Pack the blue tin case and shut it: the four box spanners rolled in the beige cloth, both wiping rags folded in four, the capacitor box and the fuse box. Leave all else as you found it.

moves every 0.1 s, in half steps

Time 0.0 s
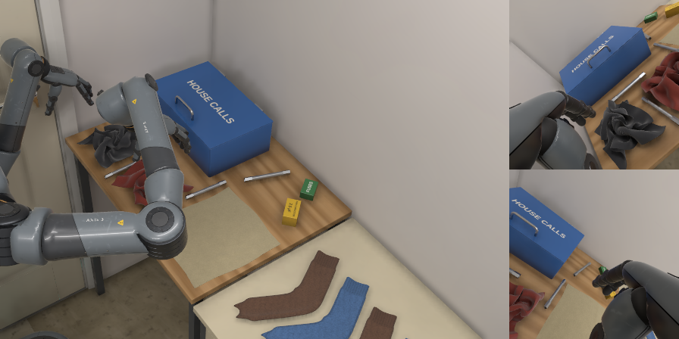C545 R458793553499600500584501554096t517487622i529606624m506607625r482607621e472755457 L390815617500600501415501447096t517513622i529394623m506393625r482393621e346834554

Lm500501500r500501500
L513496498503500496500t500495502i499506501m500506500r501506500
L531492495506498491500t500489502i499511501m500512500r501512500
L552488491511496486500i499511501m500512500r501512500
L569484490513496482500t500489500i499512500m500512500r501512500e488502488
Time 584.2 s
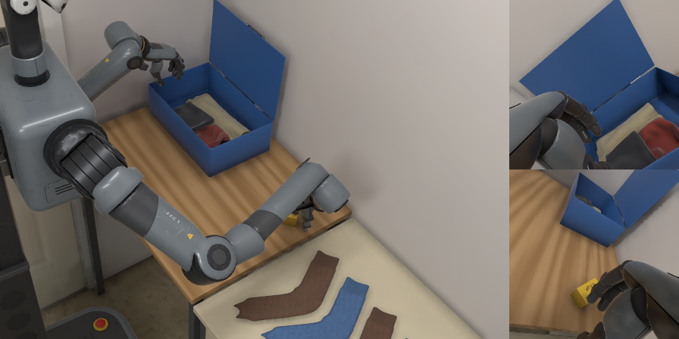C545 R551834539500600500478500598040t517519624i526575625m506575624r485575621e493778458 L458804640514599510423517439034t517479623i526428625m506428624r485428621e368808579

hold
L487492492502500498500
hold
hold
hold
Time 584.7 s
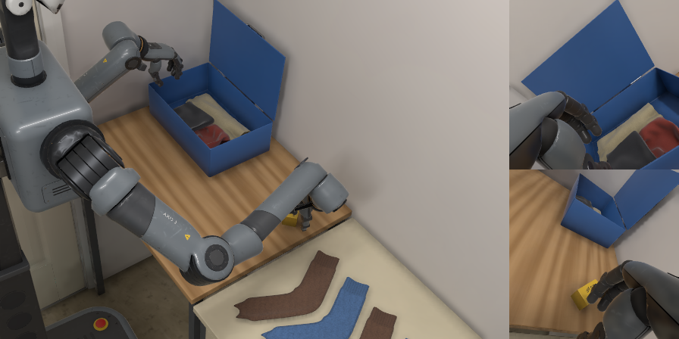C545 R551833539500600500478500598040t517519624i526575625m506575624r485575621e493778458 L458804639514598511423518439034t517479623i526428625m506428624r485428621e368808579

hold
hold
hold
hold
hold
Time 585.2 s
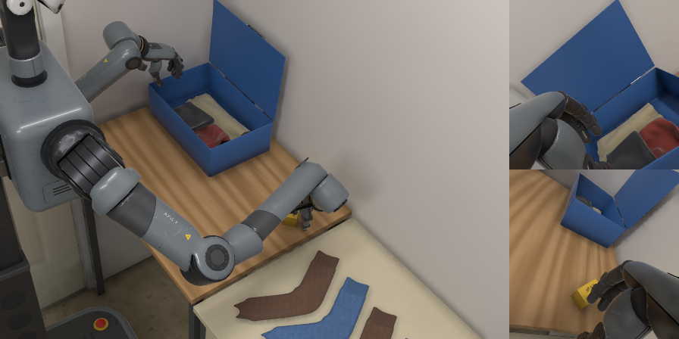C545 R550833539500600500478500598040t517519624i526575625m506575624r485575621e494778458 L458804639514598511423518439034t517479623i526428625m506428624r485428621e368808579

hold
R500498500e503508496 L500498500e507512507
Re503516494 Le512522512
Re503520494 Le514528515
Re505522495 Le516528515
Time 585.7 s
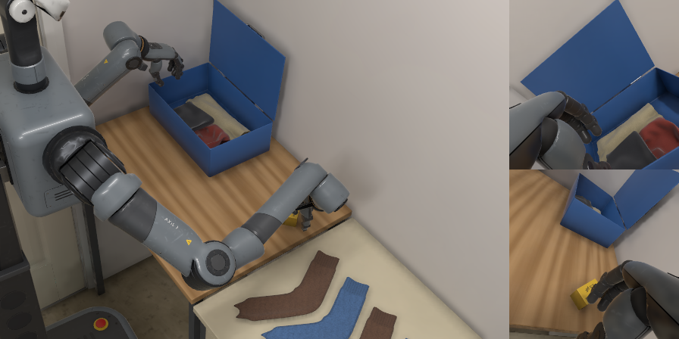C545 R551833539500600500478500598040t517519624i526575625m506575624r485575621e494780457 L458803639514598511423518439034t517479623i526428625m506428624r485428621e370811581

Re505524495 Le519532518
Re505526493 Le522534522
Re507528493 Le524536525
Re507528495 Le526536523
Re507528495 Le526534523
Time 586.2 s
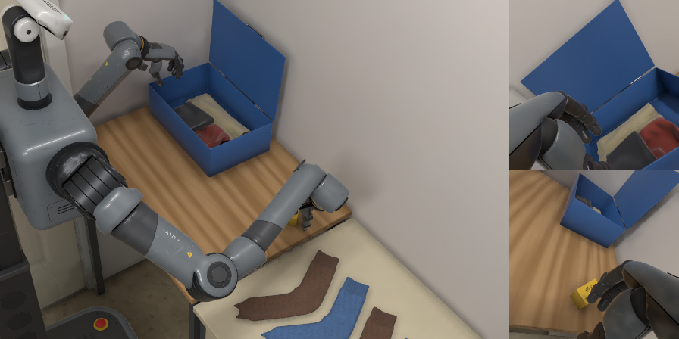C545 R551833539500600500478500598040t517519624i526575625m506575624r485575621e496788455 L458804639514598511423518439034t517479623i526428625m506428624r485428621e376821587

Re507528497 L502500500e526532525
Re507526497 Le526530523
R500500500e507522497 Le525526521
Re504520499 Le519522518
Re504516499 Le516516513
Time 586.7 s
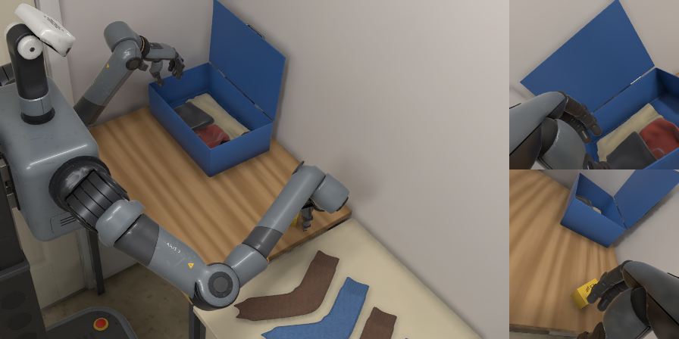C545 R551833539500600500478500598040t517519624i526575625m506575624r485575621e497795454 L458804639514598511423518439034t517479623i526428625m506428624r485428621e382829592

Re502512498 Le512512510
R500502500 L500502500
hold
hold
hold
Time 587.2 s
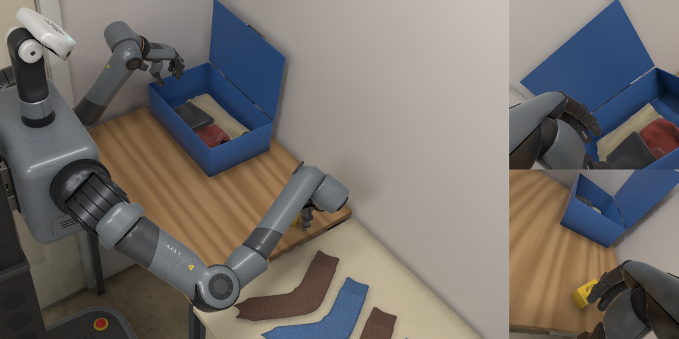C545 R551833539500600500478500598040t517519624i526575625m506575624r485575621e497796454 L458804639514598511423517439034t517479623i526428625m506428624r485428621e384830594

R497500504500508500500t500498500i500502500m500502500r500502500
R497500508498518500500t500492500i501507500m500507500r499508500 L500500500
R496498509498526500500t500491500i501509500m500509500r499509500
R498498512498530498500
R498498514498534498500m500503500
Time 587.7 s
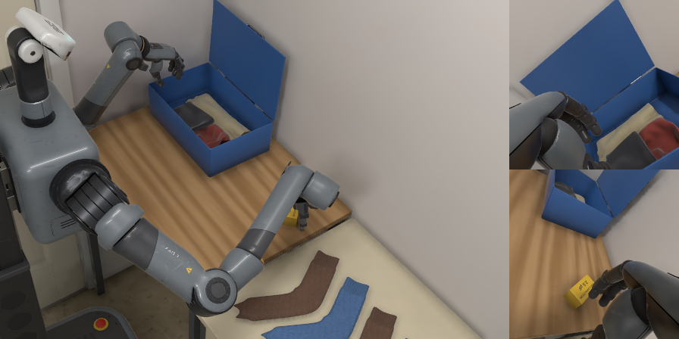C545 R550833541500600498499502600057t517511624i527583625m506584624r484584621e496797452 L458804639514598511423517439034t517479623i526428625m506428624r485428621e384830594

R495500515498534498500
R495498515496534497500
R496498513496534497500
R496498513498534498500
R496500513498534500500
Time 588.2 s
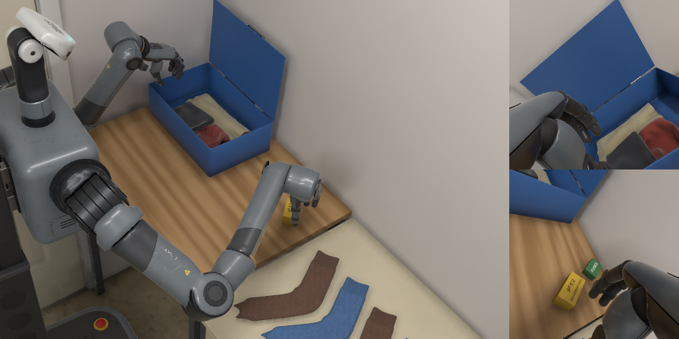C545 R549833545500600495532504595058t517510624i527584625m506584624r484584621e494800451 L458804639514598511423517439034t517479623i526428625m506428624r485428621e384830594

R498498514498534500500
R498498514496534497500
R497498516496534497500
R495498515496534497500
R495500515498534498500
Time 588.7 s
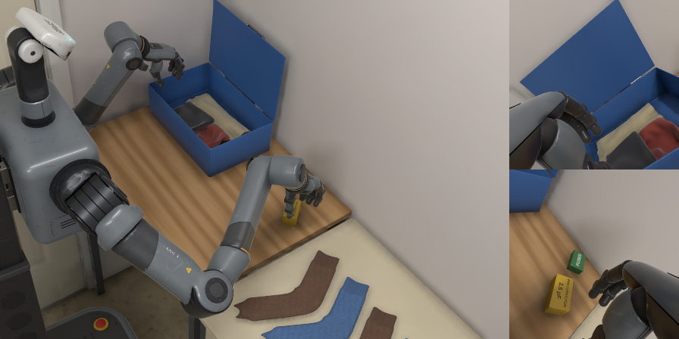C545 R548832549500600492561506579058t517510624i527584625m506584624r484584621e494803455 L458804639514598511423517439034t517479623i526428625m506428624r485428621e384830594

R497500516498534500500
R497500518496534501500
R498502520496534501500
R498504520498534500500
R498502522498534500500
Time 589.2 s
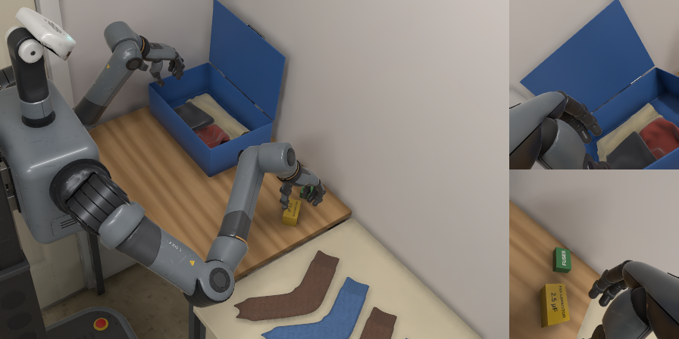C545 R548833554496599491583509554058t517510624i527584625m506584624r484584621e494806464 L458804639514598511423517439034t517479623i526428625m506428624r485428621e384830594

R496502522498534502500
R498502522498534502500
R498502520498534502500
R498500520498534502500
R498502522498534502500
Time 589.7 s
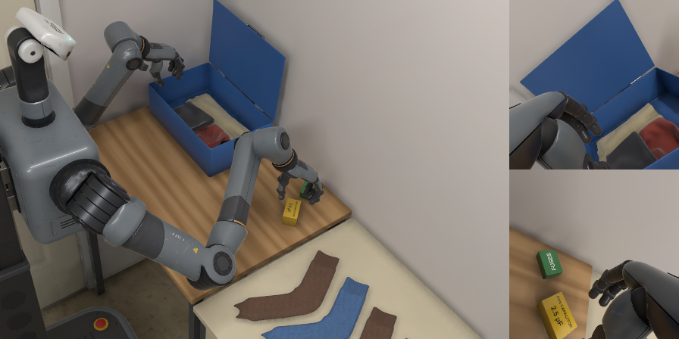C545 R547833560490599491596512524058t517510624i527584625m506584624r484584621e495807476 L458804639514598511423517439034t517479623i526428625m506428624r485428621e384830594

R498502522498534502500
R498502522498534502500
R498502520496534501500
R497502520496534499500e502492545
R498502520498532500500
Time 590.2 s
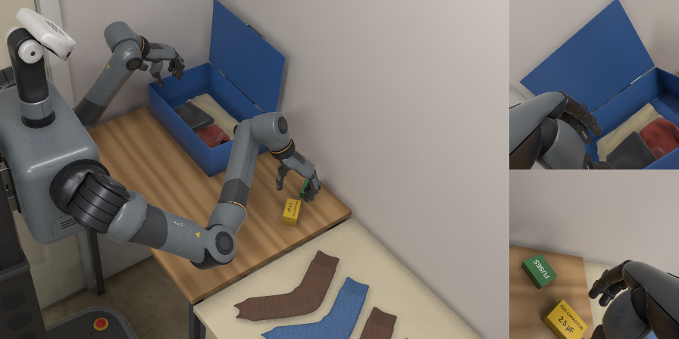C545 R546834566486599492599513491058t517510624i527584625m506584624r484584621e495806489 L458804639514598511423517439034t517479623i526428625m506428624r485428621e384831594

R499502516500526502500
R498500512500520502500
R499500506
R500500502498502500500
hold
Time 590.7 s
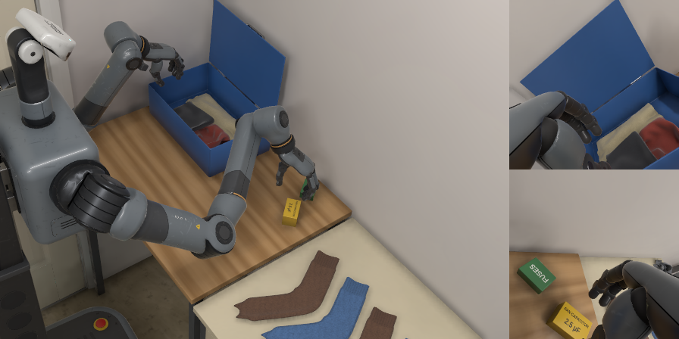C545 R546834568484598493597514479058t517510624i527584625m506584624r484584621e494805496 L458804639514598511423517439034t517479623i526428625m506428624r485428621e384831594

hold
R502508498
R504518499
R506528499
R506534499502498500500
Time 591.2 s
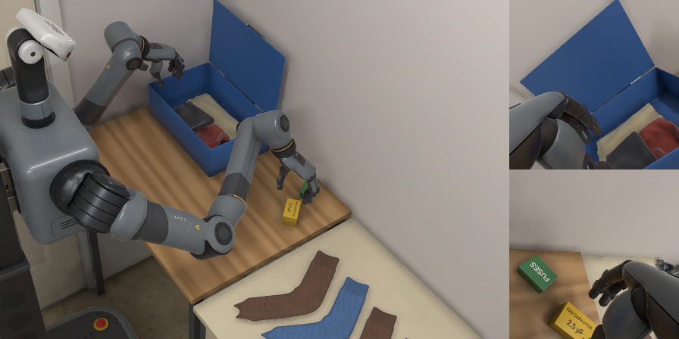C545 R547838568484598492597514479058t517510624i527584625m506584624r484584621e494805496 L458804639514598511423517439034t517479623i526428625m506428624r485428621e384831594

R506536499
R506538499500498500500
R504538501
R502538500
R500536500
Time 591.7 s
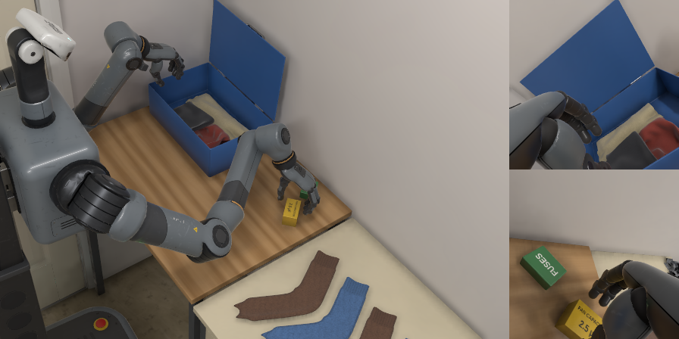C545 R548848568484598492597514480058t517510624i527584625m506584624r484584621e492808495 L458804639514598511423517439034t517479623i526428625m506428624r485428621e384831594

R500536498
R500530498
R500522500
hold
R500504500
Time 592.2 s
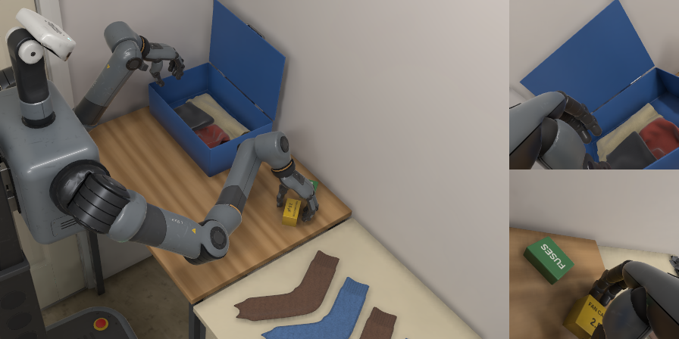C545 R548855568484598492597514480058t517510624i527584625m506584624r484584621e490809495 L458804639514598511423517439034t517479623i526428625m506428624r485428621e384831594

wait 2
Rt500503500i500497500m500497500r500497500
Rt500505500i500495500m500495500r500495500
Rm500495500
Rt500504500i500495500m500495500r500495500
Rt500503500i500495500m500495500r500495500
